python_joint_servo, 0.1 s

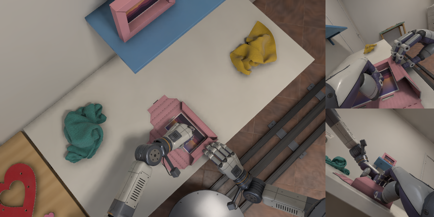R joints -40 26 -20 106 36 49 -26, 340 -204 819, 92 9 -38, 38 4 92, 20, tips 15 29 125, 21 63 125, 4 65 126, -13 64 121, -27 66 110. L joints 50 7 -84 71 102 -36 -47, 421 -200 793, -22 -35 -91, -9 94 -34, 0, tips 21 -44 80, 18 -45 124, 6 -44 74, -10 -40 66, -23 -39 60. Torso joints 720. Base. Camera 390 -26 1816, 18 -16 -97, -67 -75 0
right.servo_j([-0.696, 0.454, -0.342, 1.855, 0.628, 0.857, -0.454])
right.gripper.move(0.020)
right.move_thumb(0.015, 0.029, 0.125)
right.move_index(0.021, 0.063, 0.125)
right.move_middle(0.004, 0.065, 0.126)
right.move_ring(-0.013, 0.064, 0.121)
right.move_little(-0.027, 0.066, 0.110)
left.servo_j([0.872, 0.114, -1.457, 1.244, 1.786, -0.629, -0.812])
left.gripper.move(0.000)
left.move_thumb(0.021, -0.044, 0.080)
left.move_index(0.018, -0.045, 0.124)
left.move_middle(0.006, -0.044, 0.074)
left.move_ring(-0.010, -0.040, 0.066)
left.move_little(-0.023, -0.039, 0.060)
torso.move(0.720)
base.move(0.000, 0.000, 0.000)

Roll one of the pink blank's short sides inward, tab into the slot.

right.servo_j([-0.690, 0.454, -0.341, 1.852, 0.631, 0.852, -0.452])
right.gripper.move(0.018)
right.move_thumb(0.016, 0.030, 0.124)
right.move_index(0.021, 0.064, 0.125)
right.move_middle(0.005, 0.063, 0.126)
right.move_ring(-0.012, 0.065, 0.122)
right.move_little(-0.027, 0.067, 0.110)
left.servo_j([0.860, 0.104, -1.461, 1.212, 1.789, -0.635, -0.831])
left.move_index(0.017, -0.049, 0.125)
left.move_little(-0.022, -0.039, 0.061)
